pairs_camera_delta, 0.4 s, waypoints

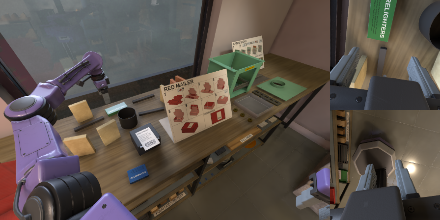R 365 242 343, 0 74 67, 81 40 -43, 36. L -342 -75 786, -4 70 71, 60 59 -55, 87. Base. Head 36 42. Camera 1401, 0 -74 -67

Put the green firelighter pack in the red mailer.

R: position x=+0 y=+0 z=+0 | L: position x=+24 y=+40 z=+104 rotation rx=+1.0 ry=+0.0 rz=+0.8 | base forward=+0 left=+0 turn_left=+0.0
